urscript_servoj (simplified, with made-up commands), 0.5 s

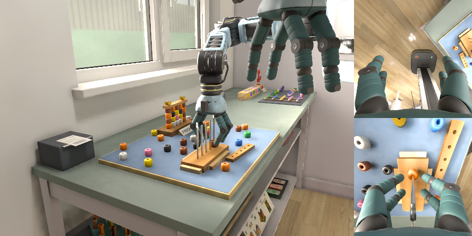R joints 89 52 -107 114 -98 74 108, 421 -188 68, 0 0 -100, -70 71 0, 34, tips 19 -25 131, 19 26 131, -19 24 131, -19 -24 131. L joints 113 49 -96 105 -72 97 -33, 446 185 289, 0 0 -100, 0 -100 0, 112, tips 19 66 131, 19 -66 131, -19 -66 131, -19 66 131. Torso joints 639. Base. Camera 684 526 337, -21 -94 -26, -97 23 -4
right: servoj([1.5591, 0.9055, -1.8691, 1.9844, -1.7077, 1.2910, 1.8881])
right: rq_move(177)
right: set_thumb([0.019, -0.025, 0.131])
right: set_index([0.019, 0.026, 0.131])
right: set_middle([-0.019, 0.024, 0.131])
right: set_ring([-0.019, -0.024, 0.131])
left: servoj([1.9804, 0.8474, -1.6790, 1.8387, -1.2573, 1.6915, -0.5749])
left: rq_move(0)
left: set_thumb([0.019, 0.066, 0.131])
left: set_index([0.019, -0.066, 0.131])
left: set_middle([-0.019, -0.066, 0.131])
left: set_ring([-0.019, 0.066, 0.131])
set_torso([0.639])
set_base([0.000, 0.000, 0.0000])

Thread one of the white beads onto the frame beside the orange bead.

right: servoj([1.7439, 1.0791, -1.7583, 2.0981, -1.5462, 1.4143, 1.8496])
right: set_thumb([0.019, -0.026, 0.131])
right: set_middle([-0.019, 0.024, 0.130])
right: set_ring([-0.019, -0.024, 0.130])
left: servoj([1.9822, 0.8462, -1.6779, 1.8376, -1.2557, 1.6935, -0.5745])
set_torso([0.638])
